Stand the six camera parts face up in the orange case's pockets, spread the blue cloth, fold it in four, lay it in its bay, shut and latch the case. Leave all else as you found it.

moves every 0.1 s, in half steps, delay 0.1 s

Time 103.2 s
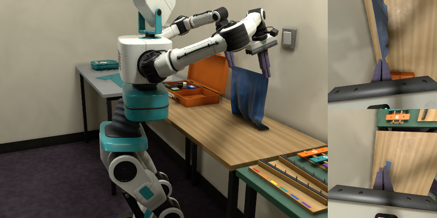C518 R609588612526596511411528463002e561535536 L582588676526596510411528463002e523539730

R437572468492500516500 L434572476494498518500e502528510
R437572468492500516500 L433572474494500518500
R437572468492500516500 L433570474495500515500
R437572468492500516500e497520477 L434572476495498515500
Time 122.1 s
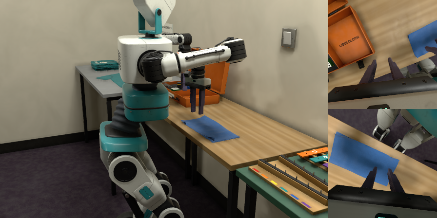C518 R539635648500600499440501580040e567551582 L527618704499600499523499403044e473560757

R495500541500526500500 L505490539502474499500
R497500523502514499500 L505494522502486499500
R499500509502506499500 L501498508
R501500502
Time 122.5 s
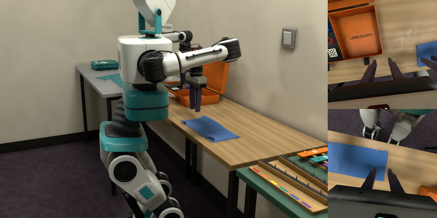C518 R538635656499600499456500590040e565551587 L528617712500600500539500408044e470561757

L500500500500500500500
R500500500
hold
hold
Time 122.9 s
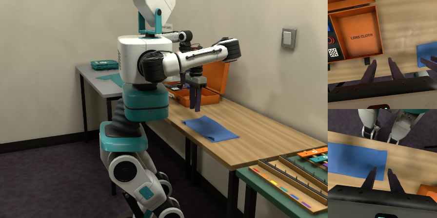C518 R538635656500600500456500590040e565551587 L528617712500600500539500408044e470561757

R499514498499500498500
R498528494497500497500
R495536493495500498500
R496538495495500498500
